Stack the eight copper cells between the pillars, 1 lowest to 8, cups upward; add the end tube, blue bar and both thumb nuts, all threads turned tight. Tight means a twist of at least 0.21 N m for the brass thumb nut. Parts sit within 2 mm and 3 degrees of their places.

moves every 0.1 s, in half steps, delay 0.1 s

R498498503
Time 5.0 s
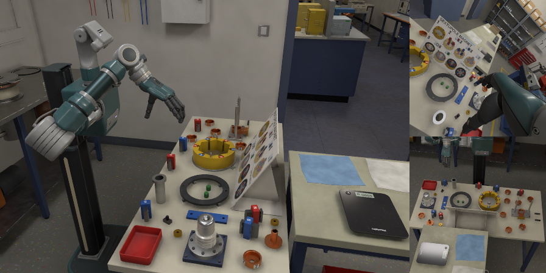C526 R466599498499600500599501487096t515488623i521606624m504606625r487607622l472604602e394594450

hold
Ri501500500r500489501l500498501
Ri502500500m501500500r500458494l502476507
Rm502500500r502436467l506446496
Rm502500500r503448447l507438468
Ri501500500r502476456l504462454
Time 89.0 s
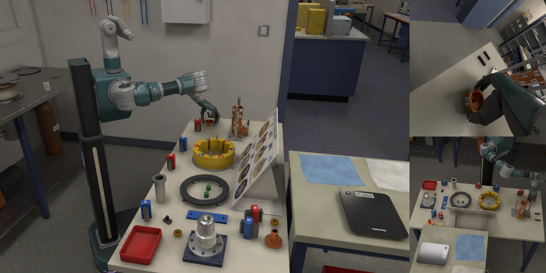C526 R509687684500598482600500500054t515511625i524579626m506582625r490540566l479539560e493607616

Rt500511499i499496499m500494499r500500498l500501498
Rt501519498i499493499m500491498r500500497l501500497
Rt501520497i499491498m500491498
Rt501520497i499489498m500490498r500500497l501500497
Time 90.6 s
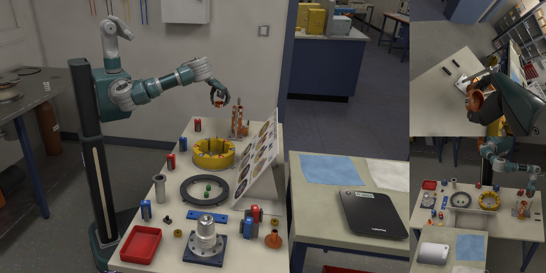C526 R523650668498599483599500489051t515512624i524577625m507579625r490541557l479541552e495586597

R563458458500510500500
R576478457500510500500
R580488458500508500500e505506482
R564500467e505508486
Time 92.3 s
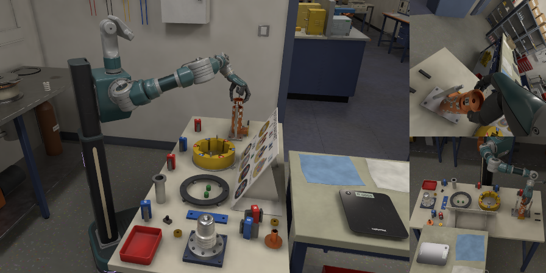C526 R547643653497599483598500480051t515512624i524577625m507579625r490542556l478542551e496586588

R497524501
R497516501
R497508501
R496502502
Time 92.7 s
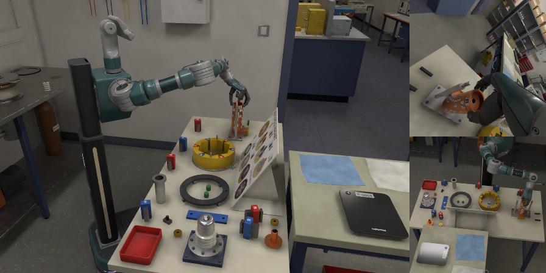C526 R547648653496599483598500480051t515512624i524577625m507579625r490542556l478542551e497589588

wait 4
Rt500510499i499495500m500495499
R497498501t501500500i500499500m500499500
Rt500499500i500501500m500501500
R497494501t500499500i500502500m500502500
R496482499t500498500i500502500m500502500
R496464499t500498500i500503500m500503500
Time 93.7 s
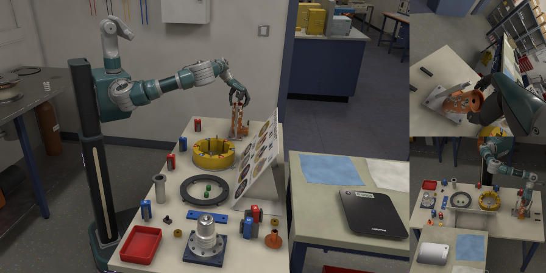C526 R547648654496599483598500480055t515510624i524579625m507581625r490542556l478542551e497589588

R499442494500492500500t500494500i500508500m500507500r500499504l500498502e492474487
R501424488500482500500t500496500l501498503e490466476
R500410483500474500500r500497504l501498505e489464463
R502410480500468500500r500499505l500499503e491470460
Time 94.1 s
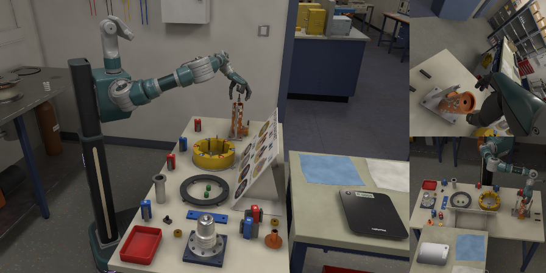C526 R547636652498599483599500486066t515506624i524586625m507587625r490541559l478540553e495583585

R507424476499466502500e492478455
R513444470499468502500r500501503l500500502
R517468468500470500500r500500502
R517486468500472500500r500500502
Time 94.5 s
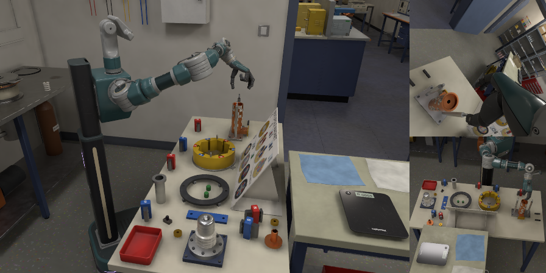C526 R549620647502598483600500510068t515505624i524588625m507588625r490540564l478539556e493578575

R513500475500478500500l500500502
R506510485500486500500
hold
R497502501500498500500
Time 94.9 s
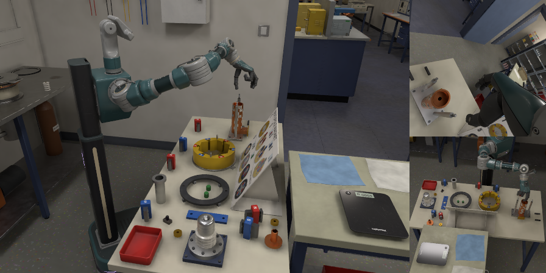C526 R552620641505598483597500526068t515505624i524588625m507588625r490540566l478539559e493580567

Rl501500501
hold
B500499499
B497494491
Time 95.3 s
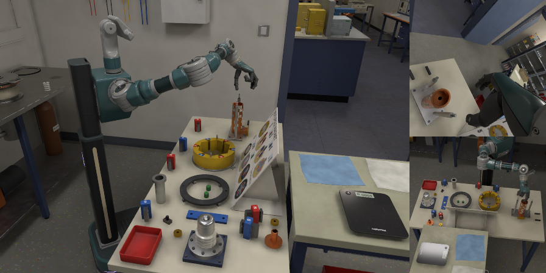C526 R552620641505598483596500527068t515505624i524588625m507588625r490540566l479539560e493581567

R498500499 B492483475
B486472457
B482462443
B478457435
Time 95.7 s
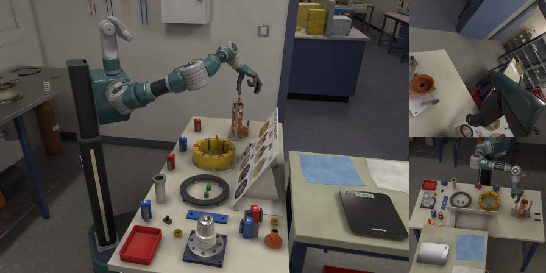C526 R555620618503598482598500518068t515505624i524588625m507588625r490540566l479539560e490581552

B477456433
B479459437
B482465445
B487473459
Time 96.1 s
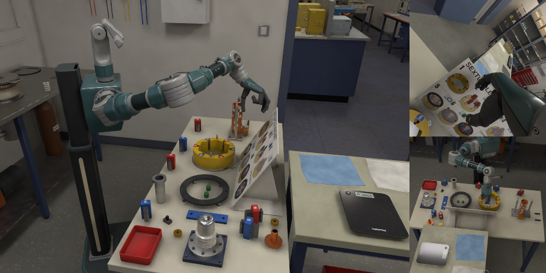C526 R552620562500599483600500499068t515505624i524588625m507588625r490540566l479539560e477581512

B492485476
hold
hold
R498498506
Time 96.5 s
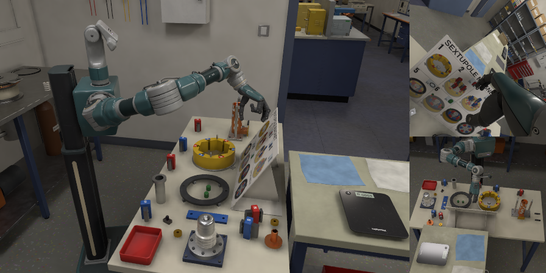C526 R549620546499598483600500493068t515505624i524588625m507588625r490540566l479539560e469581496

hold
hold
hold
hold
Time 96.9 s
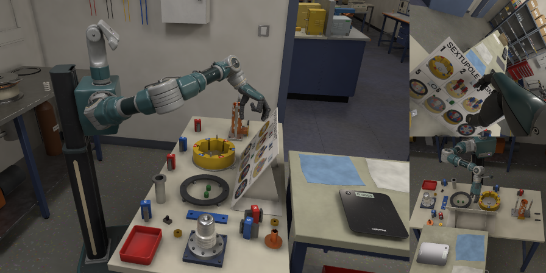C526 R549620547499598483600500493068t515505624i524588625m507588625r490540566l479539560e469581497

hold
hold
hold
R500490486t500505500i500495500m500495500
